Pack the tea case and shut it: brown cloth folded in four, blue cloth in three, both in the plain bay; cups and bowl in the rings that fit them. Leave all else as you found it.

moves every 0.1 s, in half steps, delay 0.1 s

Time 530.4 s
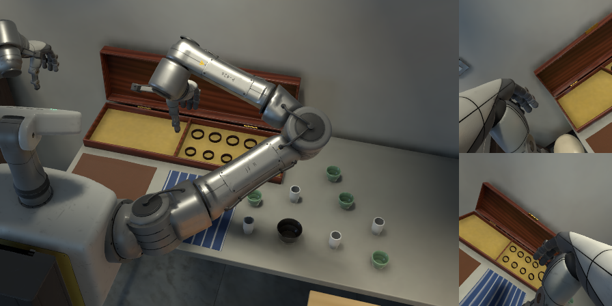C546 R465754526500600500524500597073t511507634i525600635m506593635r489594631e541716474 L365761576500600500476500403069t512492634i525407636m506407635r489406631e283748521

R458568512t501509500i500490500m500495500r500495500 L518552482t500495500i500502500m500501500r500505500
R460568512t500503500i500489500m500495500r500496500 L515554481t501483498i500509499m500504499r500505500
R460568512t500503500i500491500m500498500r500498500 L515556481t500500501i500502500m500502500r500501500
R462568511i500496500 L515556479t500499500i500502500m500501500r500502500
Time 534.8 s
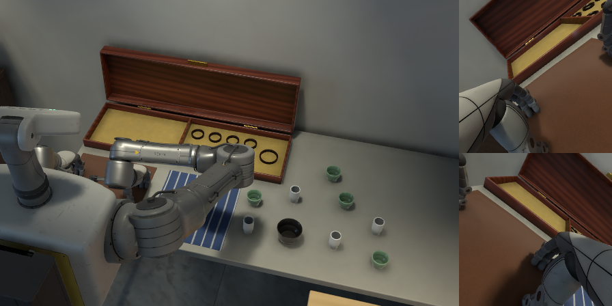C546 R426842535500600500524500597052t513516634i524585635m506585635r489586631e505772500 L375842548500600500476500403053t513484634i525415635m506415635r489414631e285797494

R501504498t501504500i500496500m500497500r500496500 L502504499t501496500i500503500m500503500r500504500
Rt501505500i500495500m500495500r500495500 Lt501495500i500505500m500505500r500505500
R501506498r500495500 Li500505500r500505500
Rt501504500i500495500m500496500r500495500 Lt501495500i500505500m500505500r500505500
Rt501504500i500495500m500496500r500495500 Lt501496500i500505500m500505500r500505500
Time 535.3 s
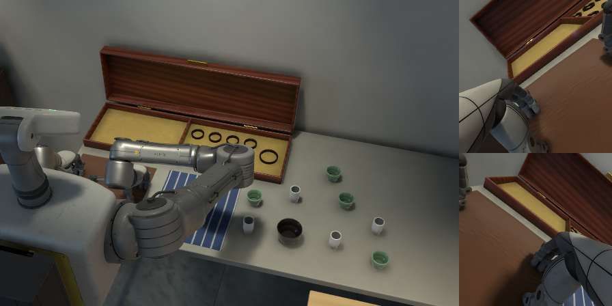C546 R426842535500600500524500597046t513519634i524583635m506581635r489582631e505772500 L375842548500600500476500403046t513481634i525419635m506419635r489418631e285797494

Ri500495500m500496500r500495500 Lt501496500i500505500r500505500
Rt501504500i500495500m500496500r500495500 Lt501496500i500505500m500504500r500505500
Rt501504500i500495500m500496500r500495500 Lt501495500i500505500m500504500r500505500
Rt501504500i500495500m500496500r500495500 Lt501495500i500505500m500504500r500505500
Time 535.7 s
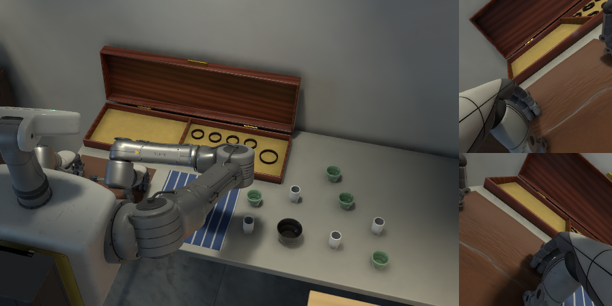C546 R426842536500600500524500597038t514522634i524578635m506576635r489575631e505772500 L375842548500600500476500403037t514477634i525424635m506424635r489425631e285797494

Rt501504500i500495500m500496500r500495500 Lt501495500i500505500m500504500r500505500
Rt501504500i500495500m500496500r500495500 Lt501495500i500505500m500504500r500505500
Rt501505500i500495500m500496500r500495500 Lt501495500i500505500m500504500r500505500
Ri500495500m500496500r500495500 L501506498t501495500i500505500m500504500r500505500
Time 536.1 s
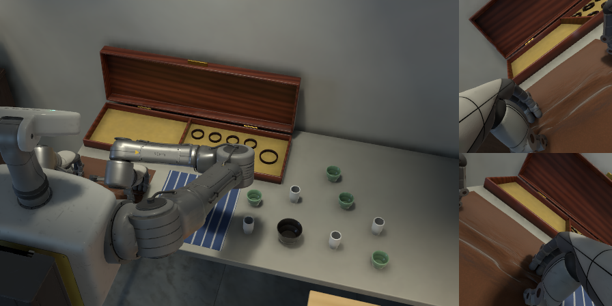C546 R426842535500600500524500597031t514525634i524573635m506572635r489569631e505772500 L375842548500600500476500403028t515473634i525429635m506429635r489431631e285797494

Rt501505500i500495500m500496500r500495500 Lt501494500i500505500m500504500r500505500
Rt501505500i500495500m500496500r500495500 Lt501494500i500505500m500504500r500505500
Rt501505500i500495500m500496500r500495500 Lt501494500i500505500m500504500r500505500
Rt501505500i500495500m500496500r500495500 Lt501494500i500505500m500505500r500505500
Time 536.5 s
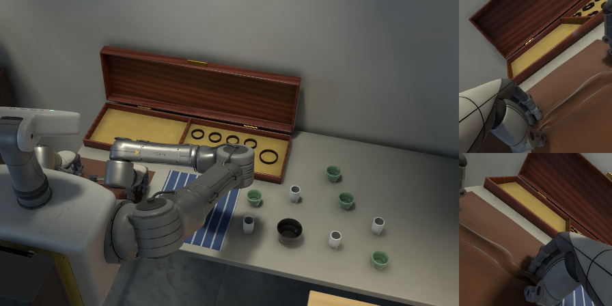C546 R426842535500600500524500597021t515529634i524567635m506567635r489563631e505772500 L375842548500600500476500403018t515469635i525435635m506434635r489437631e285797494

Rt501505500i500495500m500496500r500495500 Lt501493500i500505500m500505500r500505500
Rt501505500i500495500m500496500r500494500 Lt501493499i500506500m500505500r500505500
Rt501505500i500495500m500496500r500494500 Lt501492499i500506500m500505500r500505500
Rt501506500i500495500m500496500r500494500 Lt501492499i500506499m500505500r500506500
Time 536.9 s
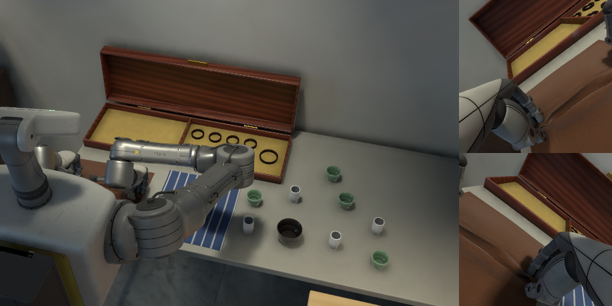C546 R426842535500600500524500597011t516534634i524560635m506562635r489556632e505772500 L375842548500600500476500403006t516463635i525442636m506440635r489444632e285797494

Rt501506500i500495500m500496500 Li500506499m500505500
Rt500502500i500495500m500495500 Lt500498500m500505500
Ri500494499m500494500 Lt500499500m500506500
Rt501504499m500499499 Lt501491498i498505499m500502499
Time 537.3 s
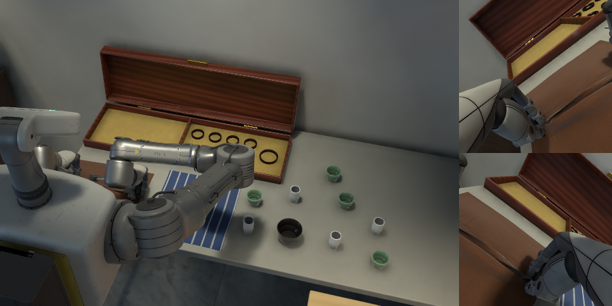C546 R426842535500600500524500597007t516535635i525556636m506560636r489551632e505772500 L376842548500600500476500403000t517460635i526445636m506444636r489449632e285797494

Rt502520494i498491496m500496497 Lt503476491i496512495m500506496
Rt504534487i496485493m499492495 Lt505463483i494519491m499509494
Rt506543480i495480490m499488494 Lt506459479i494523489m499512493
Rt505540480 Lt505460480
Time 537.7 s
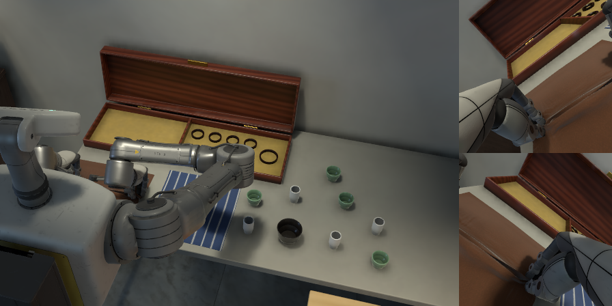C546 R426842535500600500524500597000t517539634i525553635m506558635r489551632e505772500 L376842548500600500476500403000t517459635i525446636m506445636r489449632e285797494

Rt505538481 Lt505460479
Rt505538481 L499506498t505459479
Rt505539481i495478489m500490496 Lt505459479
Rt505539481 Lt505459479
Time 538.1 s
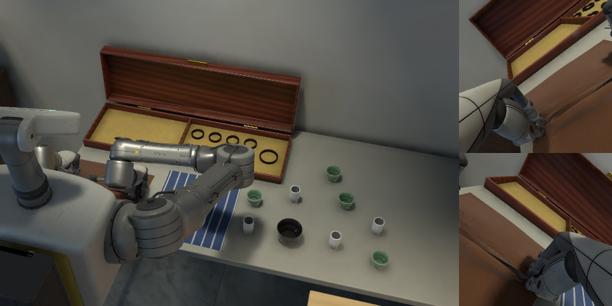C546 R426842535500600500524500597000t517540634i524554636m506556634r489551632e505772500 L376842548500600500476500403000t517459635i525447635m508445635r489449632e285797494

Rt505539480 Lt505460479
Rt505539480m499490495 Lt505460479
R501504498t505539480 L499504498t505460479
R503498497t505539480 L499500498t505460479
R503492497t505539480 L499492498t505460479
R503482495t505539480 L499482498t505460479
R501472496t505539480 L499472496t505460479
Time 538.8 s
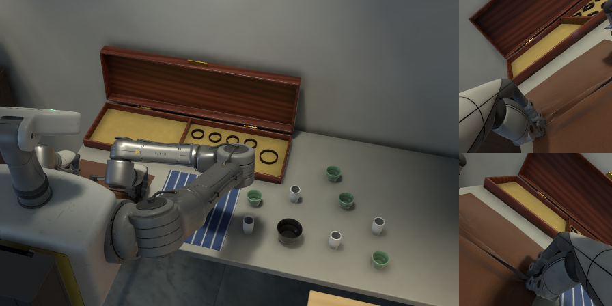C546 R426842535500600500524500597000t517540634i525554636m506555634r489551632e505772500 L375842548500600500476500403000t517459635i525447635m508445635r489449632e285797494

R501468496498500501500t505539480 L499466496498500501500t505460479
R503466497496500501500t505539480 L499466498496500501500t505460479
R504466499494500502500t505538480 L499466498494500502500t505460479
R501468498494500502500t505538481e507486502 L501466498494500502500t505460479
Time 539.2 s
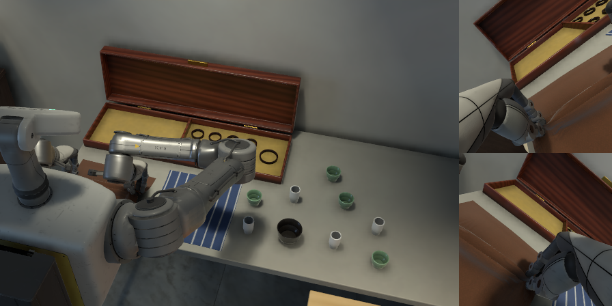C546 R426835535500600498524502597000t517541634i525554636m506555634r489551632e506768501 L375835547500600498476498403000t517459635i525447635m508445635r489449632e284794497

R501470498494500502500t505538481e504490501 L501468498494500502500t505460479
R501474498496500501500t505538480 L501474498t505460479
R501480498496500501500t505538480 L501480498497500503500t505460479
R501486496t505538480 L499486498t505460479
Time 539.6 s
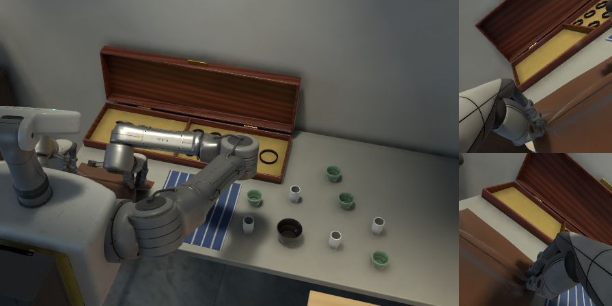C546 R426829535499600495524506597000t517541634i525554636m506555634r489551632e507765502 L375829547499600494476494403000t517459635i525447635m508445635r489449632e285791500

Rt505538480 L499492498498500501500t505460479
Rt505538480 Lt505460479
Rt505538480 Lt505460479
Rt505538480 Lt505460479
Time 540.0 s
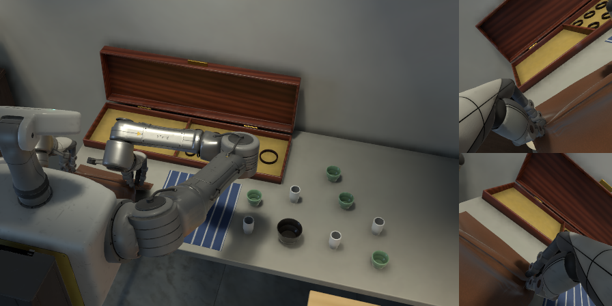C546 R426828534498600493524507597000t517541634i525554636m506555634r489551632e507764502 L375828547498600493476493403000t517459635i525447635m508445636r489449632e285790501

Rt505538480 Lt505460479
Rt505538480 Lt505460479
Rt505538480 Lt505460480
Rt505538480 Lt505460480
Rt505538480 Lt505460479
Rt505538480 Lt505460479
Rt505538480 Lt505460480
Rt505538480 Lt505460480
Rt505538480 Lt505460480
Rt505538480 Lt505460479
Rt505538480 Lt505460479
Rt505538480 Lt505460479
Rt505538480 Lt505460480
Rt505538480 Lt505460480
Rt505538480 Lt505460479
Rt505538480 Lt505460479
Rt505538480 Lt505460479
Rt505538480 Lt505460479
Rt505538480 Lt505460479
Rt505538480 Lt505460479
Rt505538480 Lt505460479
Rt505538480 Lt505460479
Rt505538480 Lt505460479
Rt505538480 Lt505460479
Rt505538480 Lt505460479
Rt505538480 Lt505460479
Rt505538480 Lt505460479
Rt505538480 Lt505460479
Rt505538480 Lt505460479
Rt505538480 Lt505460479
Rt505538480 Lt505460479
Rt505538480 Lt505460479
Rt505538480 Lt505460479
Rt505538480 Lt505460479
Rt505538480 Lt505460479
Rt505538480 Lt505460479
Rt505538480 Lt505460479
Rt505538480 Lt505460479
Rt505538480 Lt505460479
Rt505538480 Lt505460479
Rt505538480 Lt505460479
Rt505538480 Lt505460479
Rt505538480 Lt505460479
Rt505538480 Lt505460479
Rt505538480 Lt505460479
Rt505538480 Lt505460479
Rt505538480 Lt505460479
Rt505538480 Lt505460479
Rt505538480 Lt505460479
Rt505538480 Lt505460479
Rt505538480 Lt505460479
Rt505538480 Lt505460479
Rt505538480 Lt505460479
Rt505538480 Lt505460479
Rt505538480 Lt505460479
Rt505538480 Lt505460479
Rt505538480 Lt505460479
Rt505538480 Lt505460479
Rt505538480 Lt505460479
Rt505538480 Lt505460479
Rt505538480 Lt505460479
Rt505538480 Lt505460479
R501492498498500501500t505538480 L501492496t505460479
R501484496496500501500t505538480 L500484494496500501500t505460479e500486513
R500476492492500502500t505538480 L500476492492500502500t505460479
R499470490490500503500t505538480 L500470492492500502500t505460479
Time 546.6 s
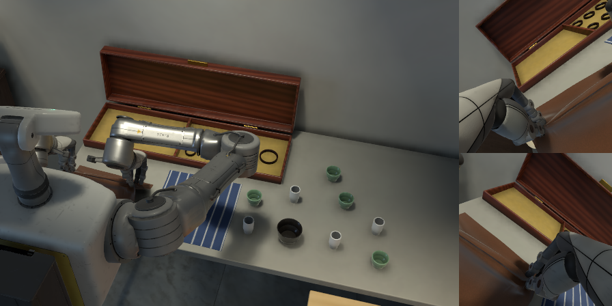C546 R426825534498600491524510597000t517541634i525554636m506555634r489551632e507762502 L374825546498600490476490403000t517459635i525447635m508445636r489449632e285788503

R501466489490500503500t505538480 L501464489490500503500t505460479
R500462487490500503500t505537481 L499460490488500503500t505460479
R499460488488500503500t505537481 L499460488488500503500t505460479
R499460488488500501500t505537481 L499460488488500503500t505460479
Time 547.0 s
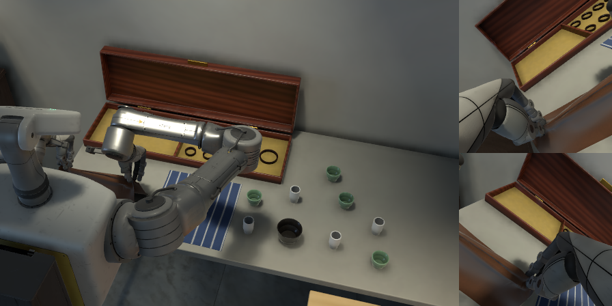C546 R426818532496599484524516596000t517542634i525554636m506554634r489551632e508759503 L374819544496599484477483404000t517459635i525447635m508445636r489449632e285784507

R499464490488500501500t505537481 L499464488488500503500t505460479
R499468490490498503500t505537481 L499466490490500503500t505460479
R500476492492498502500t505537481 L500474492492500502500t505460479
R502482493t505537481 L500480494t505460479
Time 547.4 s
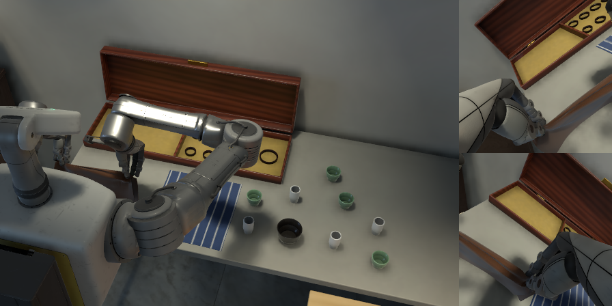C546 R425811530494597477523524594000t517542634i525554636m506554634r489551632e508755504 L373811542494597477477476406000t517459635i525447635m508445635r489449632e286780511

R503490495498502501500t505537481 L501490496t505460479
Rt505537481 L501494498498500501500t505460479
Rt505537481 Lt505460479
R501498498t505537481 Lt505460479
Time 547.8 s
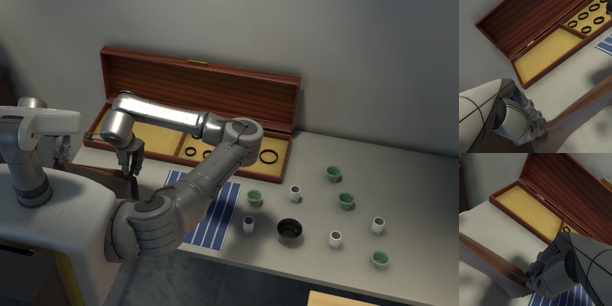C546 R425810529494597475523526594000t517542634i525554636m506554634r489551632e509754504 L373810542494597475477474406000t517459635i525447635m508445635r489449632e286778512

Rt505537481 Lt505460479
Rt505537481 Lt505460479
Rt505537481 Lt505460479
Rt505537481 Lt505460479
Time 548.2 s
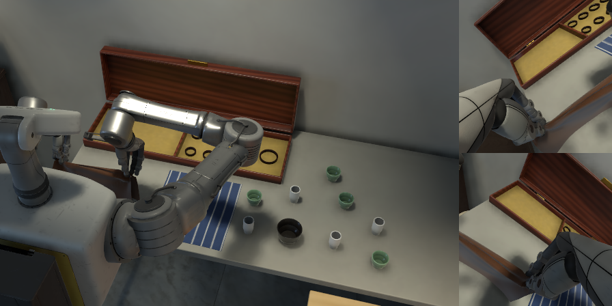C546 R425810529494597475523526594000t517542634i525555636m506554634r489551632e508754504 L373810542494597475477474406000t517459635i525447635m508445635r489449632e286778512

Rt505537481 Lt505460479
Rt505537481 Lt505460479
Rt505537481 Lt505460479
Rt505537481 Lt505460479
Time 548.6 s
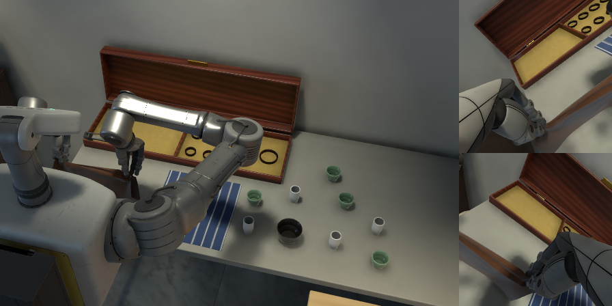C546 R425810529494597475523526594000t517542634i525555636m506554634r489551632e508754504 L373810542494597475477474406000t517459635i525447635m508445635r489449632e286778512

Rt505537481 Lt505460479
Rt505537481 Lt505460479
Rt505537481 Lt505460479
Rt505537481 Lt505460479
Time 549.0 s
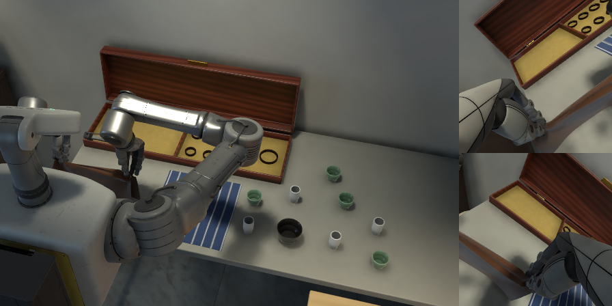C546 R425810529494597475523526594000t517542634i525555636m506554634r489551632e508754504 L373810542494597475477474406000t517459635i525447635m508445635r489449632e286778512

Rt505537481 Lt505460479
Rt505537481 Lt505460479
Rt505537481 Lt505460479
Rt505537481 Lt505460479
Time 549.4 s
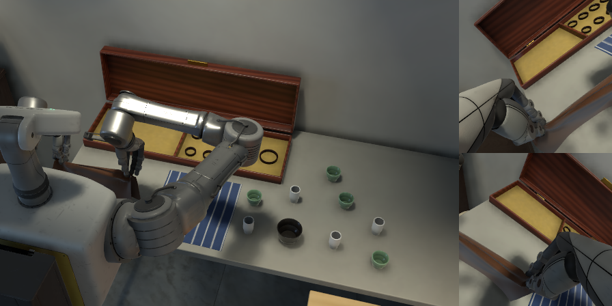C546 R425810529494597475523526594000t517542634i525555636m506554634r489551632e508754504 L373810542494597475477474406000t517459635i525447635m508445635r489449632e286778512

Rt505537481 Lt505460479
R500500494496500501500t505537481 L500498494498500501500t505460479
R499500488492500502500t505537481 L499500488492500502500t505460479
R496500480488500503500t505537481e499518496 L496500480487500504500t505460479
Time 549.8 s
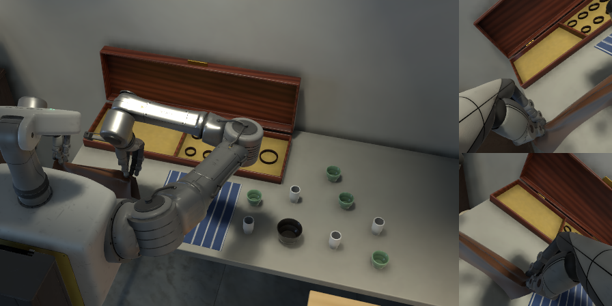C546 R425810528493596473523528593000t517542634i525555636m506554634r489551632e508754504 L373810541494596473477473406000t517459635i525447635m508445635r489449632e286778512

R497502474485500504500t505537481e503518495 L497500474485500504500t505460479
R495502470481498506500t505537481e501516496 L495502470481500506500t505460479e499480511
R495502468476498505500t505537481 L495502468479502506500t505460479e492462515
R493502471478500504500t505537481 L493502471479500506500t505460479e494464514
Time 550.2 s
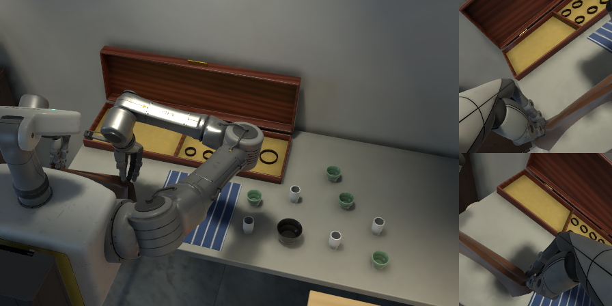C546 R424810523491592462521540589000t517542634i525555636m506554634r489551632e509757503 L372810535491592461478460411000t517459635i525447635m508445635r489449632e286776513

R495502474483500505500t505537481 L494502473480500504500t505460479
R498500478487500504500t505537481 L496500478484500503500t505460479
R499500482488500503500t505537481 L497500484488500503500t505460479
R500504492492500502500t505537481 L500502494t505460479
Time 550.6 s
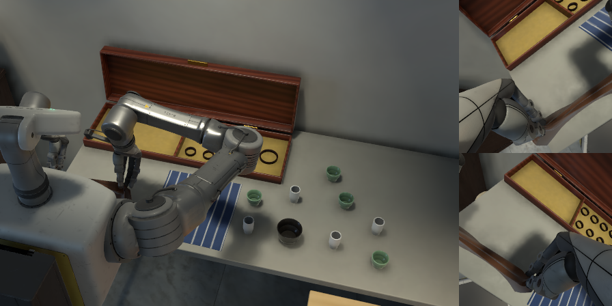C546 R422811517488586450520552583000t517542634i525555636m506554634r489551632e508760503 L371811530488585450480448417000t517459635i525447635m508445635r489449632e285771515

R503508503t505537481 L503508503t505460479
R506514515t505537481 L504512513t505460479
R508518521t505537481 L506516521t505460479
R510520526t505537481 L508520527500500500500t505460479
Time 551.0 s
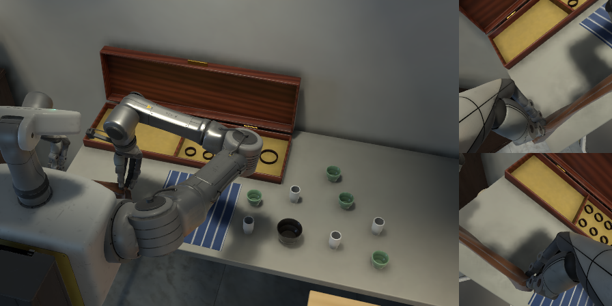C546 R423814520487585448520553582000t517542634i525555636m506555634r489551632e508762502 L371813533488585449480447417000t517459635i525447635m508445635r489449632e287772516

R508520529t505537481 L508522529t505460479
R509520531t505537480 L508520529498500501500t505460479
R511520530500500500500t505537480 L509518531t505460479
R511520532t505537480 L510518533t505460479
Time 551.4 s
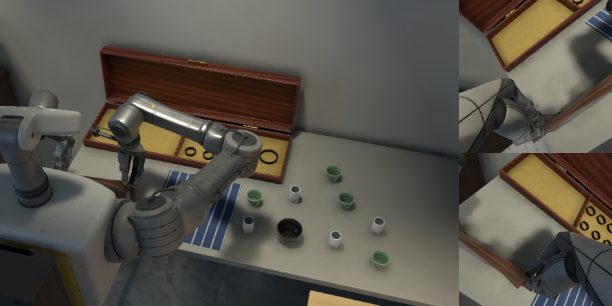C546 R424818526487584448520554582000t517542634i525555636m506555634r489551632e508763502 L373818539487584447480446418000t517459635i525447635m508445635r489449632e289774517

R511520532498500501500t505537481 L510518533500500500500t505460479
R509520531t505537481 L510520533t505460479
R509520531t505537480 L509520531t505460479
R509520531t505537480 L508520529t505460479
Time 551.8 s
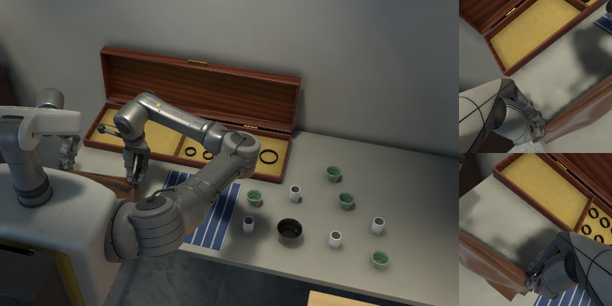C546 R426822533487584447520555581000t517542634i525555636m506555634r489551632e507764502 L375822546487584447480445419000t517459635i525447635m508445635r489449632e292776519

R509520531t505537480 L509520531t505460479
R509520531t505537481 L509520531t505460479
R511522530t505537481 L509520531t505460479
R510522528t505537480 L509520531t505460479
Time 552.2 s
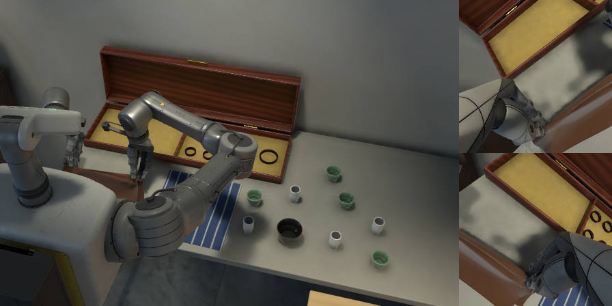C546 R428828542487584447520555581000t517542634i525555636m506555634r489551632e505765503 L376828554487584447480445419000t517459635i525447635m508445635r489449632e297778521

R510522528t505537480 L508522529t505460479
R508522529t505537480e487516500 L508522529t505460479
R508522527504500499500t505537481 L508522527502500499500t505460479
R510524526t505537481 L508524527504500499500t505460479
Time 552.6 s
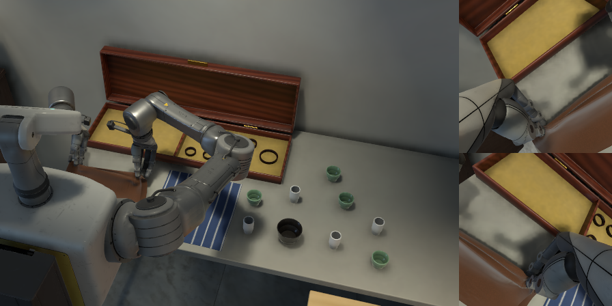C546 R429832547487584447520555581000t517542634i525555636m506555634r489551632e503767503 L378832560487584447480445419000t517459635i525447635m508445635r489449632e300779522

R508524529t505537480 L508524527t505460479
R507522525504500501500t505537480 L507522525504500501500t505460479
R508518521506502500500t505537480 L507518523506500500500t505460479
R506514515508502498500t505537481 L505512517508500498500t505460479
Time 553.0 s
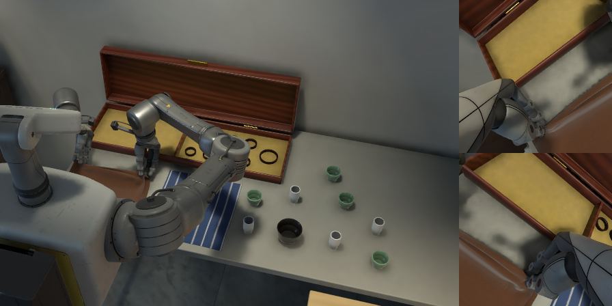C546 R431838554487585449520552583000t517542634i525555636m506555634r489551632e500769504 L379838567487585449480448417000t517459635i525447635m508445635r489449632e305782523

R505510511506500498500t505537481 L505508509506500498500t505460479
R502504506t505537480 L501506504t505460479
Rt505537480 Lt505460479
Rt505537480 Lt505460479
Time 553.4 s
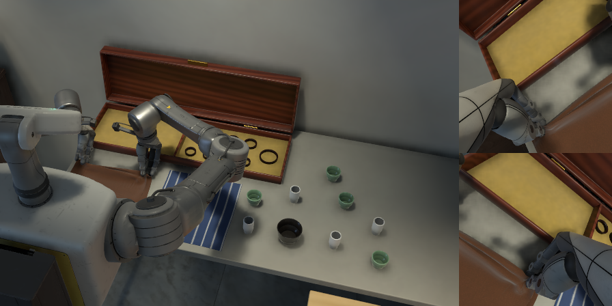C546 R432840556488586451520550584000t517542634i525555636m506555634r489551632e499769504 L380840569488586451480450416000t517459635i525447635m508445635r489449632e305783523

Rt505537481 Lt505460479
Rt505537481 Lt505460479
R501498498502500499500t504531485i495481492m500494497r500503500 L501496498502500499500t504466483i495517491m498509495r500497500
R502496499504500499500t500510495i499499498m500507500r500512501 L502496499504500499500t501487494i499498500m499495499r499488501
Rt498488500i500517500m500519501r500522500 L502494499504500499500t498511499i501480501m499482500r500478500
R502494499504500499500t497481500i500521501m500518501r500523500 L502494499504500499500t497520500i500478500m499484500r500477500
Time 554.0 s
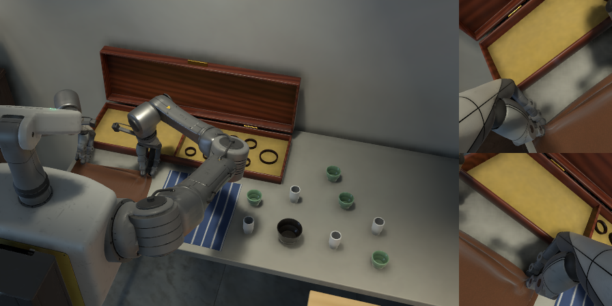C546 R432840556489587452521549585000t517543634i525555636m506555634r489555632e500769504 L380840569488587452479451415000t517457634i525445636m508443635r489445632e305783523

R502494499t496476501i499521500m500517501 L502494499504500499500t496525501i499478499m499483500
R502494499504500501500t498487500i499512499r500508499 L502496499504500499500t498513500i499489499r500492500
R502496499504500501500t499496500i500504499 L500496500i499497499
R502496499504500499500t500501500r500501500 L500494500504500499500t500499500i500501500
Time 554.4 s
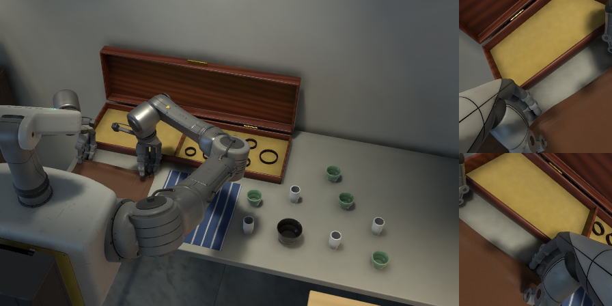C546 R432839557489588454521547586038t514523634i525577636m506577635r489577632e500769504 L380839569489588455479453414039t514478634i525421636m506424635r489423632e304783523

R502494499504500499500
R500494500504500499500 L502496499504500501500
R500490500506500498500 L502490499506500500500
R501480498506500498500 L501480498506500498500
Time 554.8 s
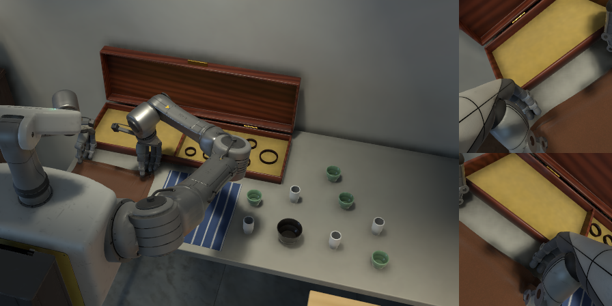C546 R432838557489590457521544587038t514523634i525578636m506578635r489578632e501768504 L380838570489590457479456413039t514477634i525422635m506422635r489422632e304783522

R501470498508500498500 L499470496508500498500
R501462496510500499500 L501462496510500497500
R500458492512500499500 L500456494512500497500
R501456489510500497500 L499454490510500499500
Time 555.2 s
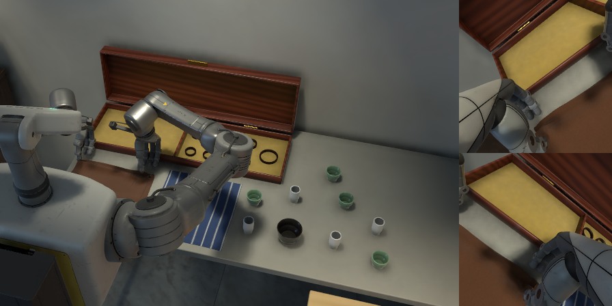C546 R432832557491593463522538590038t514523634i525578636m506578635r489578632e504763504 L380832570491593463478462410039t514477634i525422635m506422635r489422632e300781521

R497454484510500497500 L497454484510500499500
R496456478510500497500e512486499 L498456480510500497500
R495460474510500497500 L495460474510500497500
R495466474508500498500 L497464474508500498500
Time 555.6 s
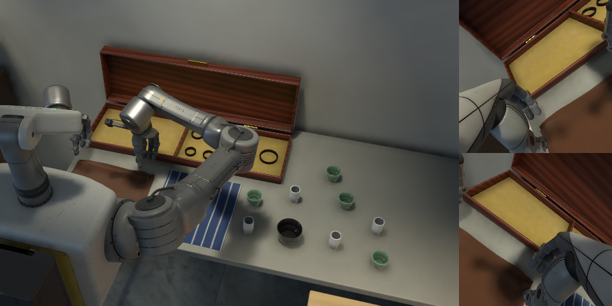C546 R432824555492595470523531592038t514523634i525578636m506578635r489578632e506760504 L380824568493595470478469408039t514477634i525422635m506422635r489422632e297779521

R496472478506500498500 L498472478506500498500
R499480482504500499500 L497482482504500499500
R500488487 L499488488
L500494494
